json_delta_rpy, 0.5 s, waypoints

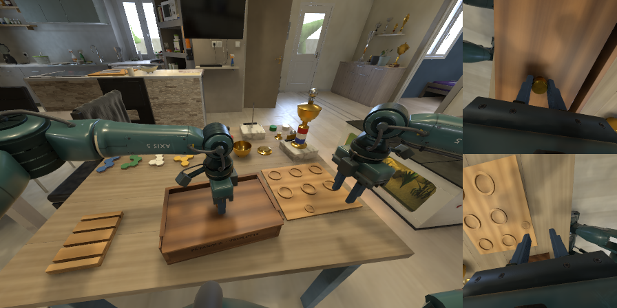R 378 -350 152, -1 0 -100, -99 -12 1, 38. L 408 -11 111, 0 0 -100, 99 13 0, 29. Base. Camera 117 -10 487, 82 -9 -57, -11 -99 0

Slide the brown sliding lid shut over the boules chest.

{"right": {"position": {"x": -0.2, "y": 0.0, "z": 0.1}}, "left": {"position": {"x": 17.0, "y": 2.1, "z": 0.4}, "rotation": {"roll": 0.0, "pitch": -0.3, "yaw": 0.0}, "grip": 0.16}, "base": {"forward": 0.1, "left": 0.0, "turn_left": 0.0}}
